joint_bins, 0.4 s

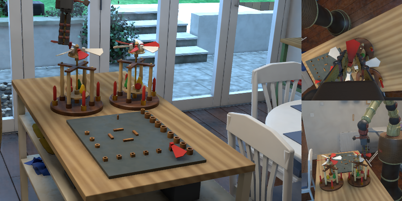R joints -29 42 7 79 -4 66 -118, 595 291 1095, -19 -18 -97, 49 83 -25, 26. Torso joints 381. Base. Camera -308 -1543 1561, 56 75 -33, 81 -58 5

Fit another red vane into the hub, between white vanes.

129 128 129 129 128 126 127 42 128 128 128 128
